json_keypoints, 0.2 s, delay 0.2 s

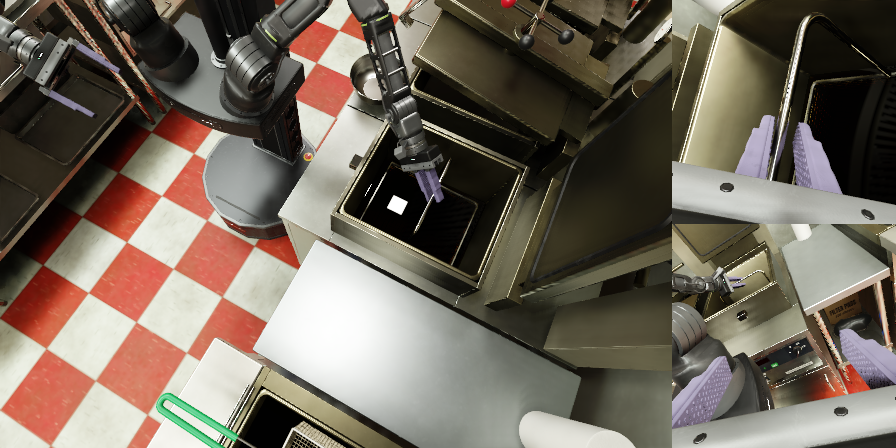R 324 -47 1175, -9 90 -43, 96 -3 -27, 110. L 78 773 945, 42 70 -58, 0 -64 -77, 22. Camera 587 722 1919, -29 -15 -94, -47 88 1
{"right": {"points": [334.8, -155.0, 1227.1, 261.6, -45.0, 1192.8, 386.8, -49.3, 1158.1]}, "left": {"points": [28.5, 688.7, 1014.7, 78.4, 759.6, 929.1, 78.3, 786.2, 961.3]}}

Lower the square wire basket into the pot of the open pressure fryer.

{"right": {"points": [334.8, -154.6, 1227.2, 261.7, -44.6, 1193.0, 386.9, -48.9, 1158.2]}, "left": {"points": [21.3, 674.7, 1028.6, 71.0, 732.7, 927.5, 71.0, 784.9, 990.5]}}
